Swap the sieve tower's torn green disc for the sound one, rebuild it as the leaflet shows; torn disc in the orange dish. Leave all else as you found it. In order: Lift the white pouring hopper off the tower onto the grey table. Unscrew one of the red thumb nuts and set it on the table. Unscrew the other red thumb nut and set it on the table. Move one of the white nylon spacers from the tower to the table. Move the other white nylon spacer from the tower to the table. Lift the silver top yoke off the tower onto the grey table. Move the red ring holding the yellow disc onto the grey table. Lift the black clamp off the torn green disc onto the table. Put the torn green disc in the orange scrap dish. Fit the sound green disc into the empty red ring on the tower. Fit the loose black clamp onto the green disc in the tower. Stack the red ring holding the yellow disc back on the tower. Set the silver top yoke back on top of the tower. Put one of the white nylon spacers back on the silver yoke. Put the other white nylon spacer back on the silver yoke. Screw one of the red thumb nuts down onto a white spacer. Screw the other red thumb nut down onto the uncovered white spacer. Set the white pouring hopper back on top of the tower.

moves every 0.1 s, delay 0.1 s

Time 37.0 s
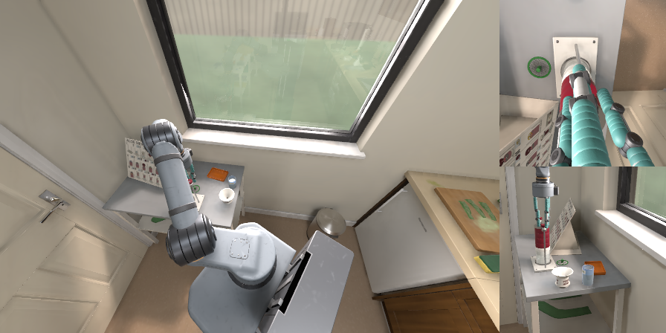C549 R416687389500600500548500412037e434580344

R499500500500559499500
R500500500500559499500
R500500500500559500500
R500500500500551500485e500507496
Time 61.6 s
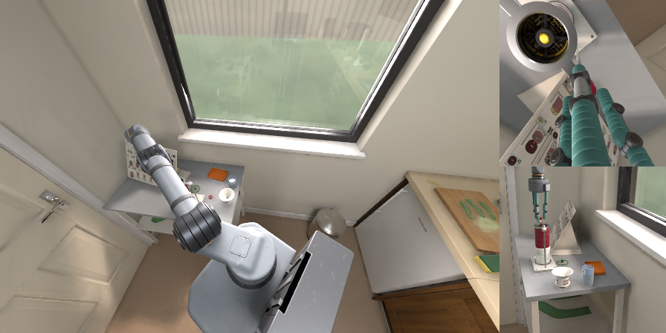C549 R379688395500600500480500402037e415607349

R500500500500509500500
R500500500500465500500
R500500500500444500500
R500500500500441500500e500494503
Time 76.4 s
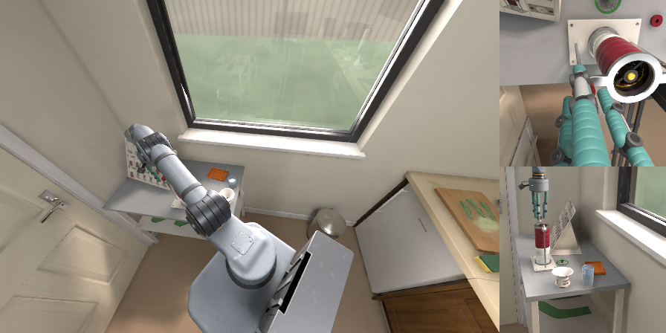C549 R379687395500600499594501534037e417598353

R499500500500558499500
R500501500500558499500
R501500501500559499500
R500500500500559500500
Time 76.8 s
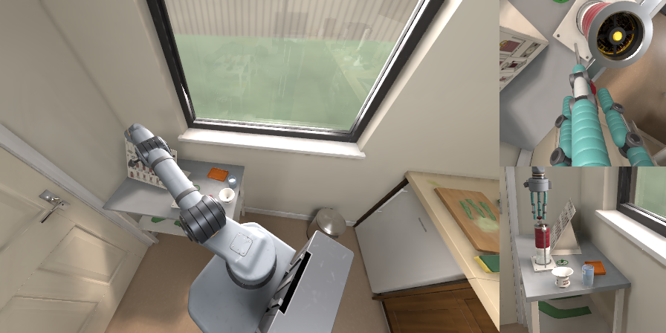C549 R379687395500600499586500449037e416601351

R499500499500559500500
R499500500500558499500
R500500500500559499500
R500501501500559499500e499512495
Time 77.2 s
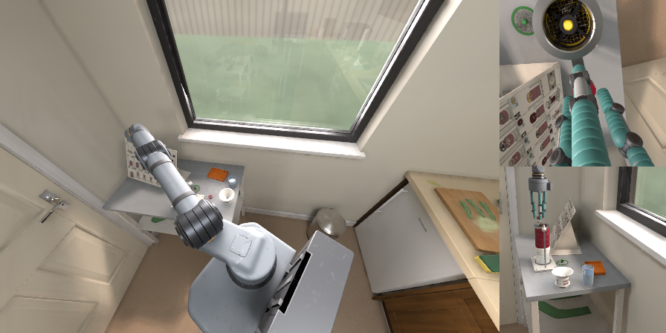C549 R378687395500600499525500403037e416603350

R500500500500559499500
R500500499500551499485
R500500500500510500500
R500500501500466500500
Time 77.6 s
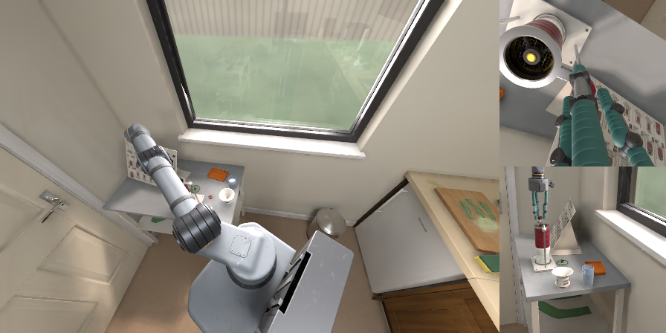C549 R378687395500600500444500417036e415608349

R500499500500444500500
R500499500500440501500
R500498500500440501500e502490502
R500498501501441501500
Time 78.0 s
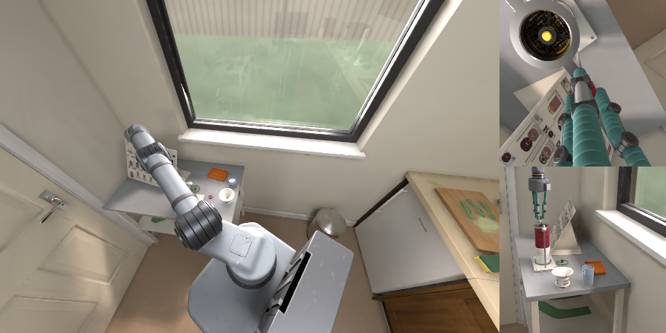C549 R378687395500600500520500402028e416603350

R500498501501441501490
R500497501500441501500
R500497500500441501500
R500497500500441501500
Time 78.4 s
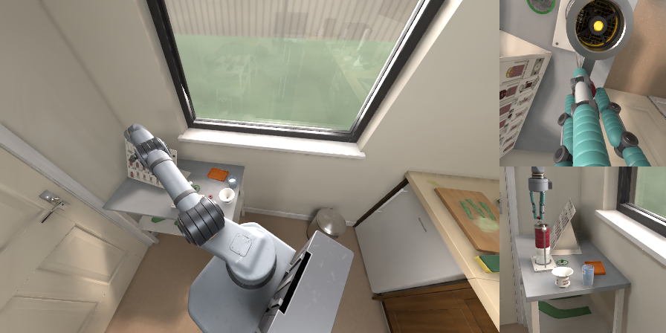C549 R379687395500600500583500444028e416600351

R500497500500441501500
R500496500500441501500
R500496500500441501500
R500496500500440501500
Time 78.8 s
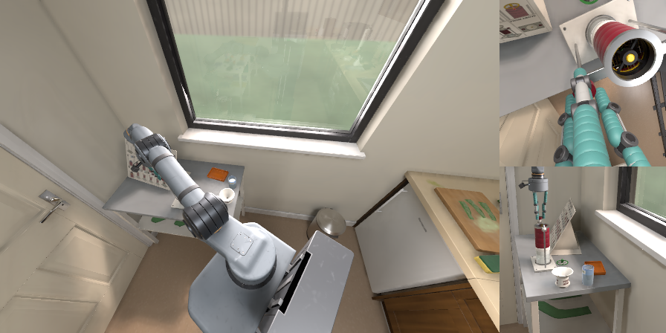C549 R379687395501600500596499529028e417597353

R500496500500442501500
R500496500500442501500
R500496500499441501500
R500496500499440501500
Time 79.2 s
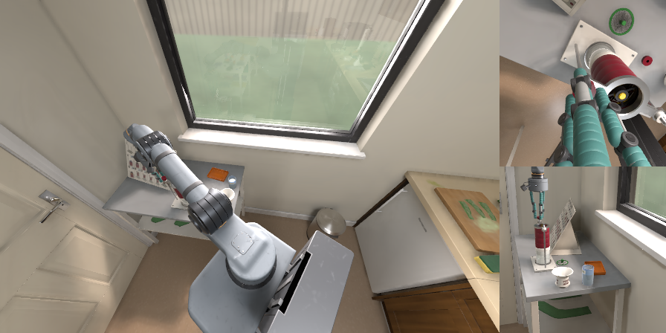C549 R379687395501600500527499596028e419596355

R500496500500440501500
R501497500500441501500
R501496500500441501500
R501496500499441501500
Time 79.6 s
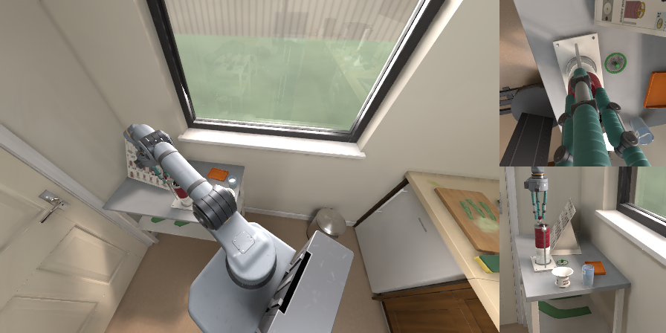C549 R379687395501600500451500587028e420596355

R501496500499441501500
R501497500500446501500
R501497500500465501500
hold
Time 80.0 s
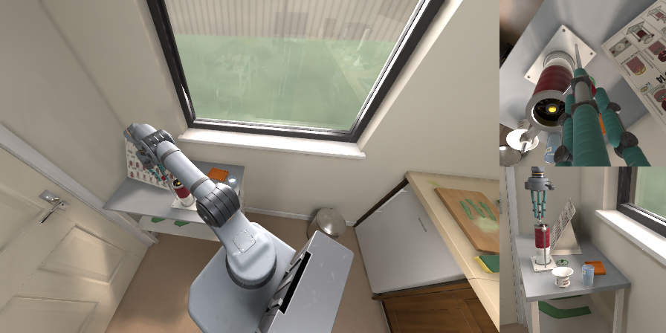C549 R378686395500600500402500518028e421597357

hold
hold
R500489500
R501478498
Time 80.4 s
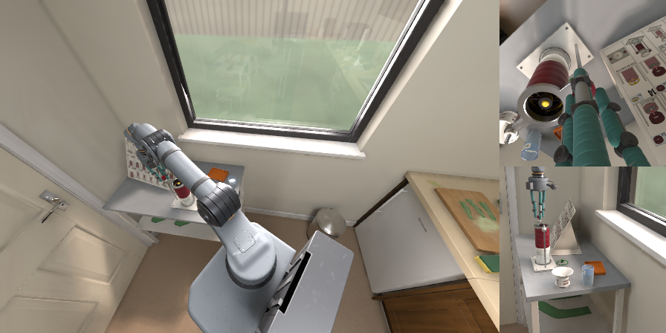C549 R379686395500600500400500508028e421596357

R507479487500503500500
R514487473500506499500
R522493463500508499500
R529500459499509499500
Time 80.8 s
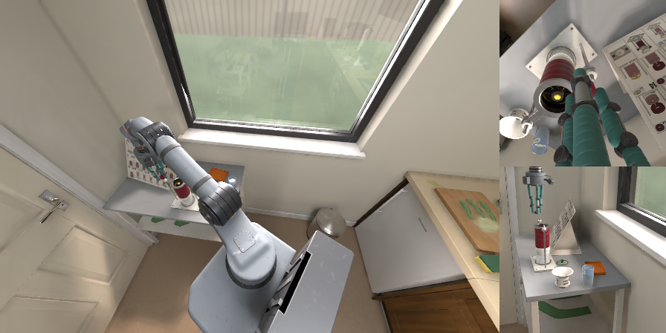C549 R382678387499600501401499514028e426580350

R534512463499509499500
R536524470499509499500
R535534477498510499500
R532539484499510499500
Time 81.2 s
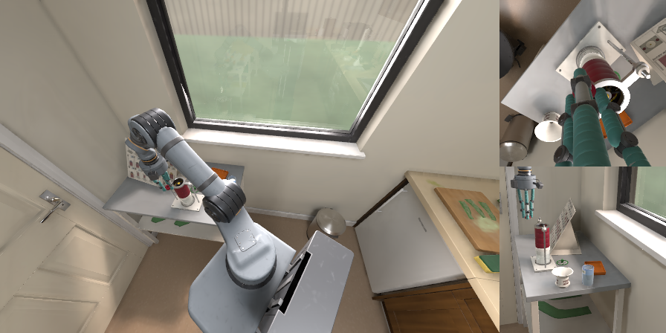C549 R394683374499600501403499525028e431571346

R529541490499509499500
R528543492500509500500
R527545495500510500500
R525545498500510500500
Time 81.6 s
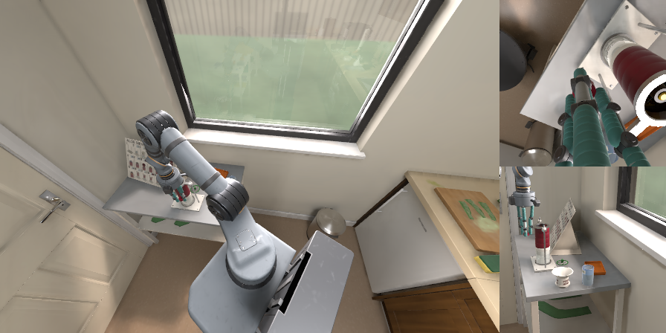C549 R407701368500600500408500540028e431576350

R524547500500509500500
R523546501500509500500
R522546501500510500500
R521546502501509500500
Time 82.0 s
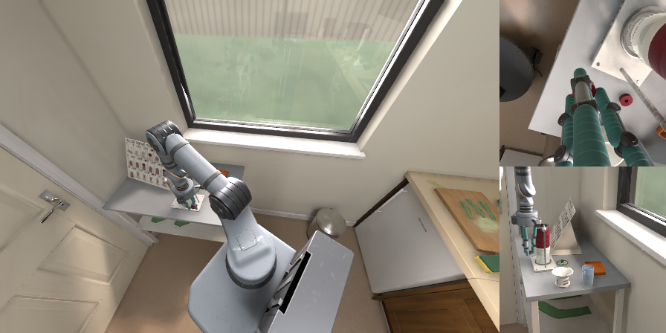C549 R418721367500600499415501553028e429590358

R517538502501507500500
R513531502500506500500
R507523501
R503518500500501501500e495516506
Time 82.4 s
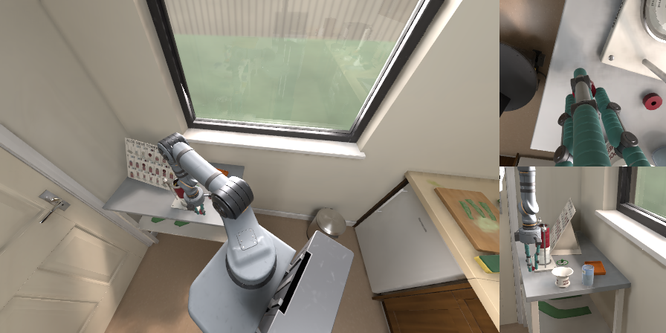C549 R425739368501600500422501562028e429606363

R500512499
R499508499
R500505500
R501503501
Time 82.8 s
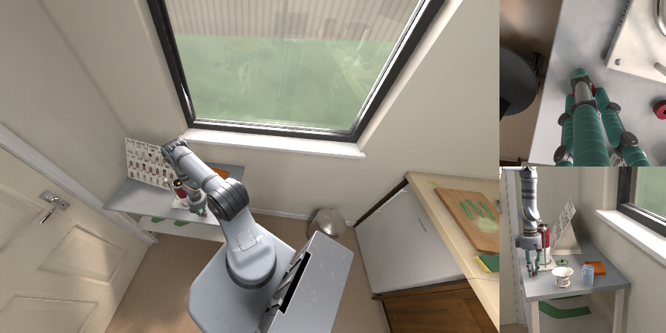C549 R426745368500600500422500563028e428612365

hold
R500501500
hold
hold
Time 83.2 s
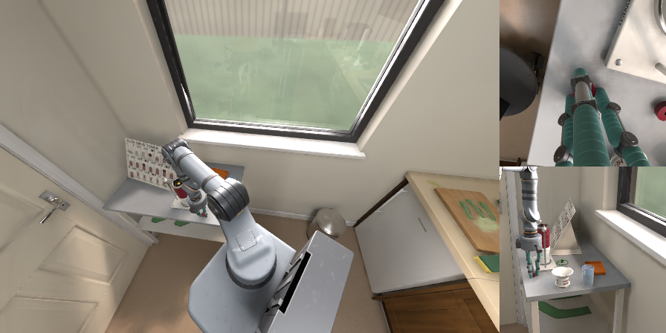C549 R426746368500600500422500563028e428613365

R500501500500500500510
R500501500500500500507
hold
hold
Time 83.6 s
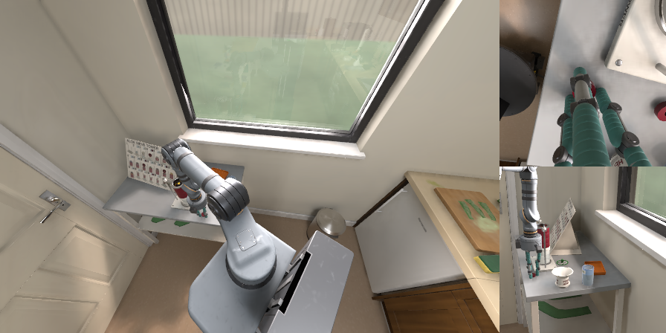C549 R426746368500600500422500563033e428613365

R500494500500500500503
R500486499
R498477497500502500495
R495470493500504500500
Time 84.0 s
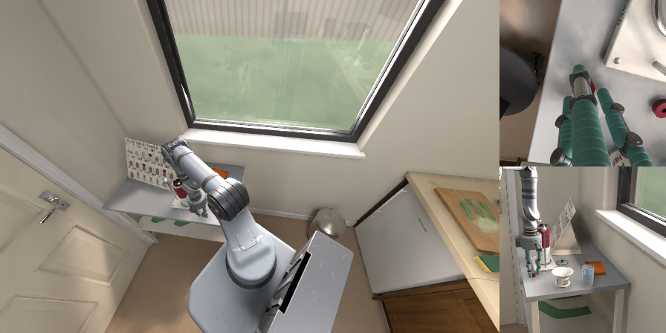C549 R426743368500600500422500563038e428610365

R490464491500505499500
R486457490500507499500
R482453492500508500500
R480453495499508500500
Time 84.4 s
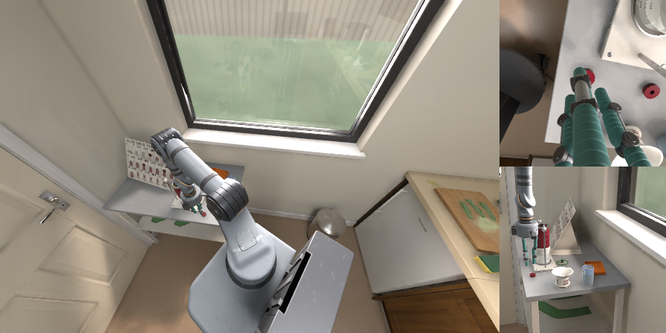C549 R421725364500600500429499570030e427590357

R477453499499509499500
R473454503499509499500
R471456507500508500500
R470458511500508500500
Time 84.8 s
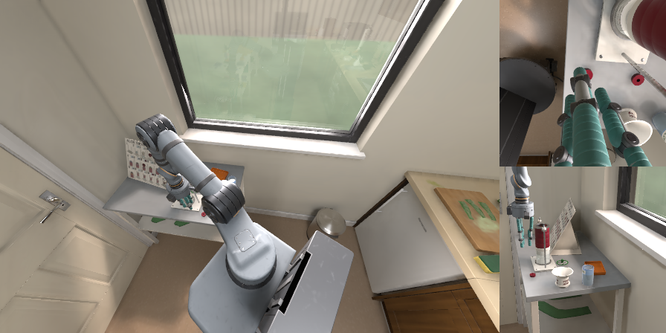C549 R412707364500600500437500578030e428578351

R469461515499508500500
R467464519499508500500
R465468524500508500500
R464473528500508500500
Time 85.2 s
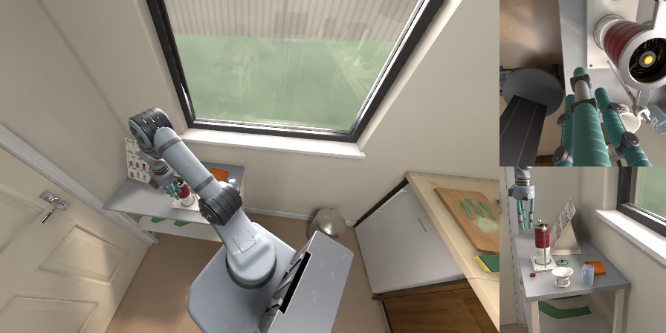C549 R399690371500600500447500585030e429571346

R465480533500509500500
R466488538500509500500
R471496538500507500500
R478503534501506501500
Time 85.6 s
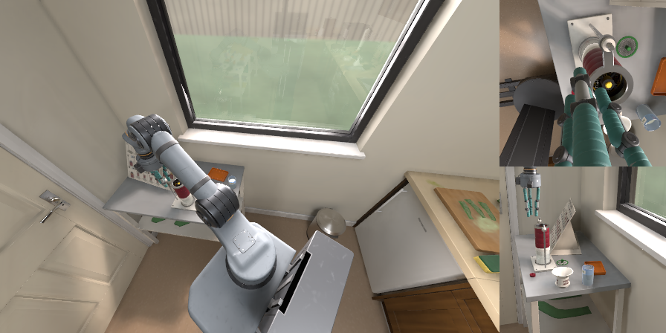C549 R385680385501600499459501591030e424580351

R486506524501504501500
R494503511
hold
hold
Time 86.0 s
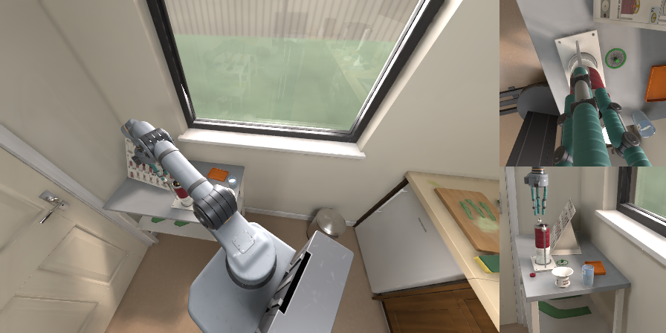C549 R379681395500600499464501593030e420595355

hold
R500512501
R500523501
R499521500
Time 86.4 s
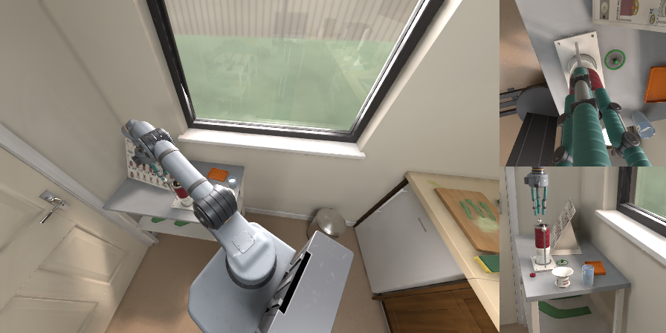C549 R379685395500600500464501593030e420597356

R499514500500501500483
R499508500
R500505500
R500503500
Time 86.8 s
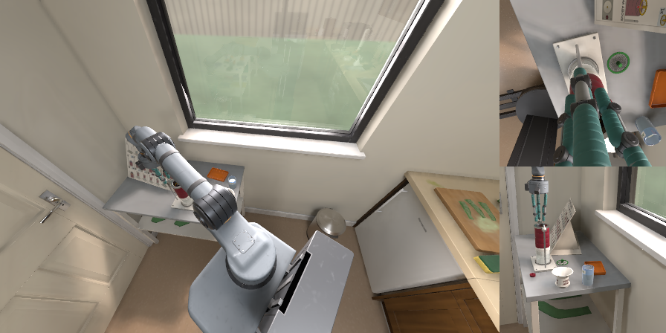C549 R378691395500600500465500594023e419599356

hold
R500500500500499500493
hold
hold
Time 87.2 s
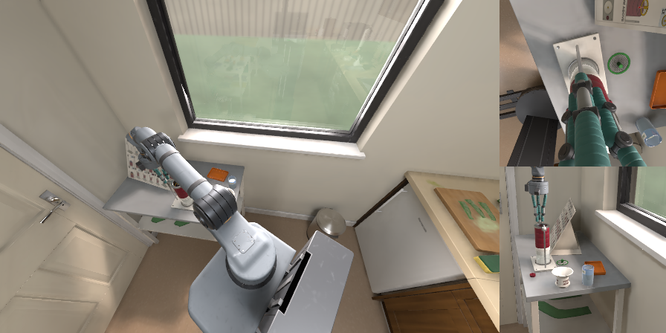C549 R378691395500600500464500593017e419599356

hold
R500493501
R500485501
R501477500
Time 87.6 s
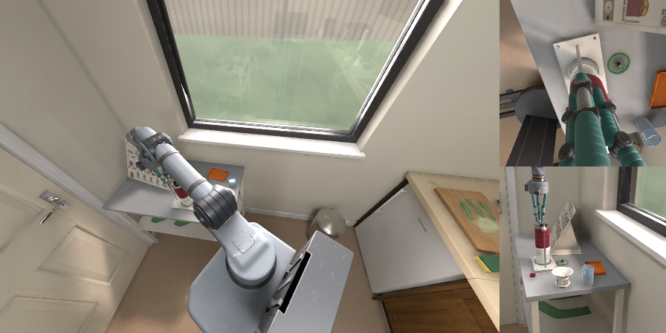C549 R378690395500600500464500593016e419599356

R501474497500501500500
R499478485500504500500
R498486473500506500500
R497508467500509499500
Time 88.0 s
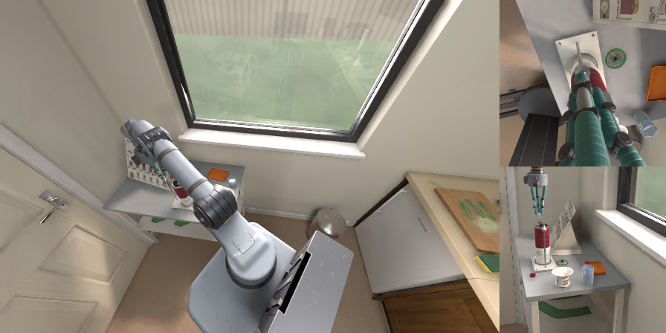C549 R378679391499600500468500595016e420587351

R498531469500510499500
R497547476500511500500
R498552483499511500500
R499552488499511500500
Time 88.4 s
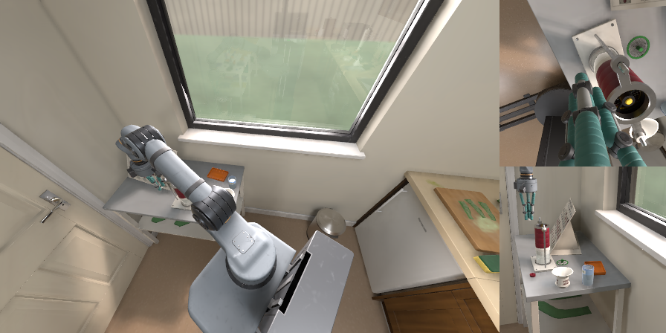C549 R377694379501600500483500598016e416590348

R499553490500511501500
R499553490501511501500
R499553491501511501500
R499554493500511501500
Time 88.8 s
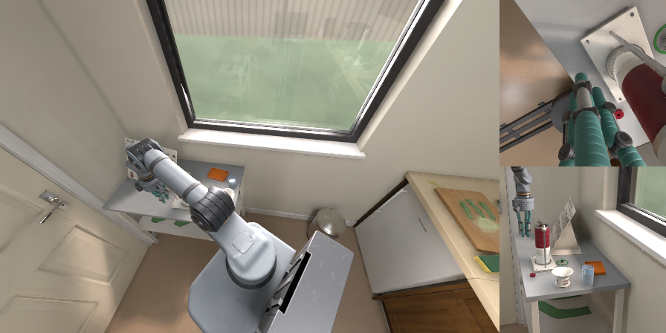C549 R376714374501600500497500600016e411601348

R499552494500510501500
R499545495501509501500
R499535496501507501500
R499525498
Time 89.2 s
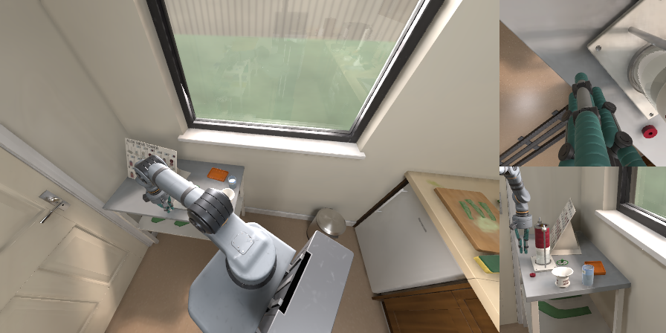C549 R376736371500600499513500599016e409620347

R500519500500501500500
R500512501
R500509500
R499505500
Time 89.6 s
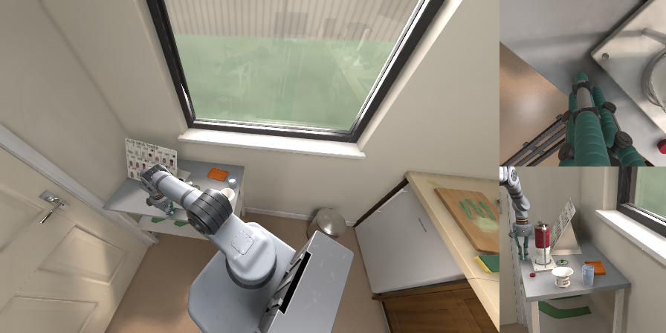C549 R376746371500600500516500599016e410630346

R500504500
hold
hold
R500502500500500500510
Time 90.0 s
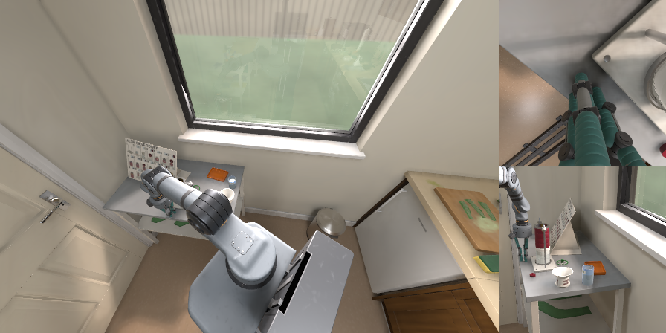C549 R376746371500600500516500599016e409631346

R500502500500500500507
hold
hold
R500498501500500500505
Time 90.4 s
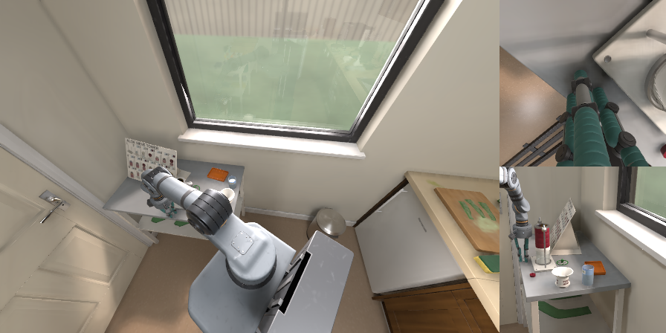C549 R376747371500600500516500599024e410632346

R500493500
R500485499500500500506
R503475495500503500500
R508466491500506500500
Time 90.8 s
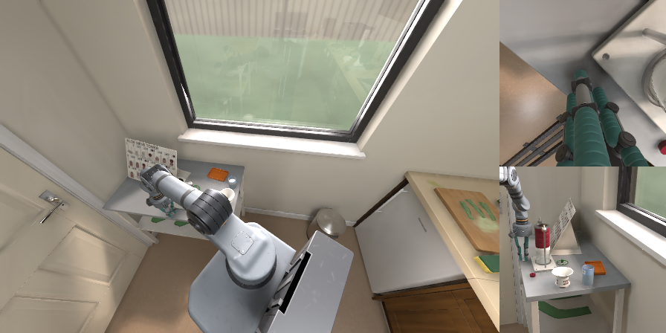C549 R376744370500600500516500599023e409627346

R512457488500507500500
R516451489500508499500
R520449492500509499500
R522450495499510499500
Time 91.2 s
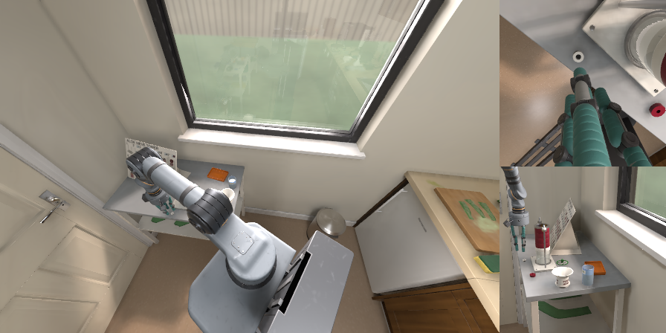C549 R381723366499600501528499596030e410597345

R523451499499510499500
R525451504499510498500
R528453508499510498500
R530456513499509499500
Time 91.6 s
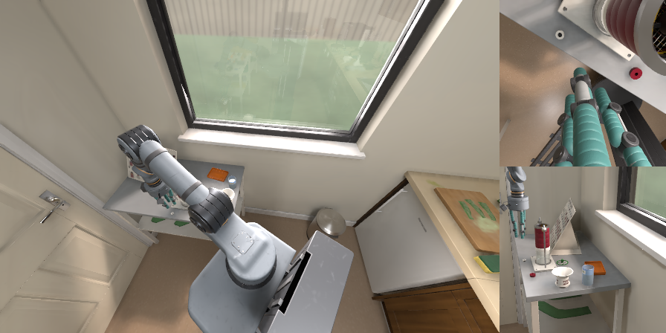C549 R392701366499600501542500591030e421577344

R531459518499509499500
R532463524499510499500
R533471531499510499500
R532480537499509499500
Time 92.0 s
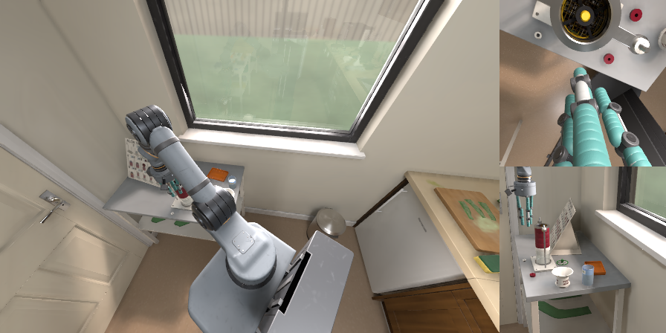C549 R403686373499600501553500585030e432567345

R525492537499508499500
R516502530500506499500
R508504518
hold
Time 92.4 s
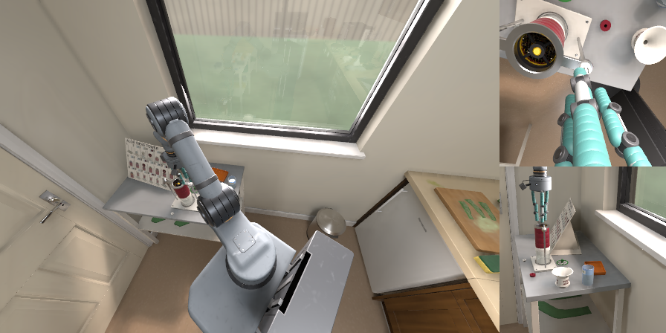C549 R415681388500600500563500578030e441567353

R500500500
hold
R500502500
R499512500
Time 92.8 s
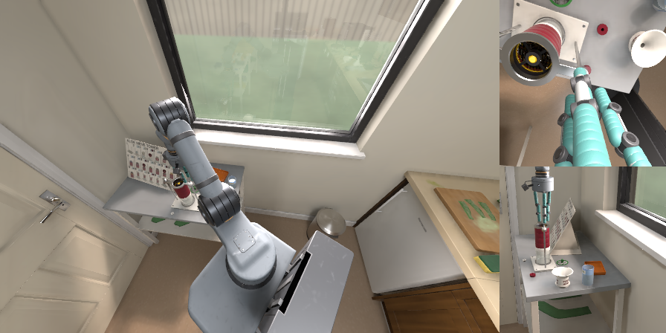C549 R415681389500600500563500578029e441567354

R499521499
R499520500
R500514500500501500484
R500508500
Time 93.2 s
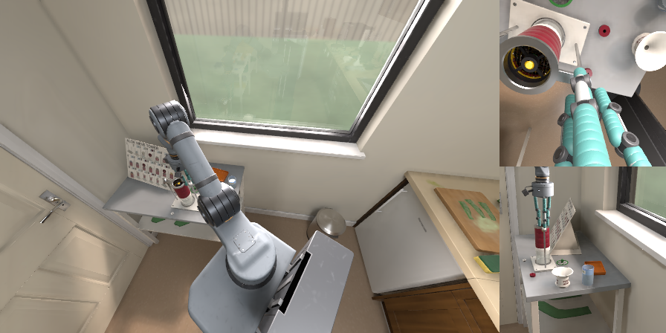C549 R415688388500600500563500578029e439571356

R500505500
R500503500
hold
R500501500500500500494
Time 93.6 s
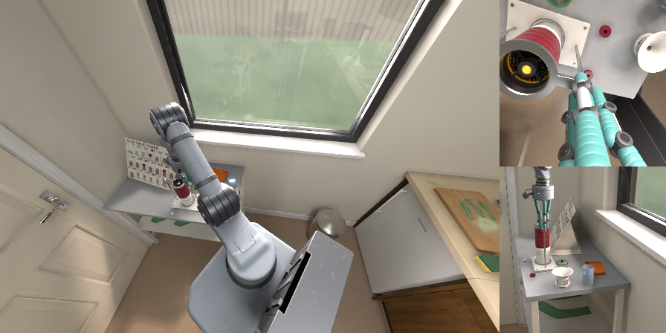C549 R415691389500600500563500577017e438573357

R500500500
hold
hold
hold
